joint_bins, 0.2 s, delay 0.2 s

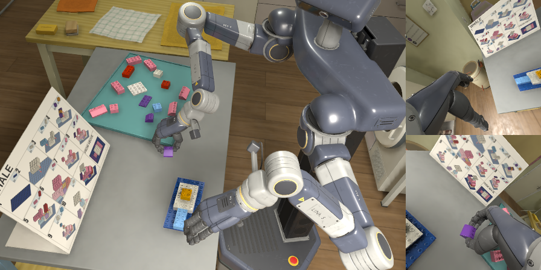R joints 11 98 -109 101 57 -78 107, 472 2 86, 0 0 -100, 99 -13 0, 26, tips 16 27 124, 24 68 125, 7 67 125, -10 42 56, -22 41 51. L joints 89 81 -48 108 84 -97 13, 391 405 281, 0 0 -100, -100 0 0, 96, tips 15 12 123, 21 -106 124, 4 -106 125, -13 -107 122, -28 -104 102. Torso joints 547. Base. Camera 508 794 1034, -13 -66 -74, -99 13 5

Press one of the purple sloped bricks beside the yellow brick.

128 127 130 130 124 142 108 29 128 128 128 128 128 128 128 128 128 128 128 128 128 128 128 128 128 128 128 128 128 128 255 128 128 128 128 128 128 128 128 128 128 128 128 128 128 128 128 128 128 128
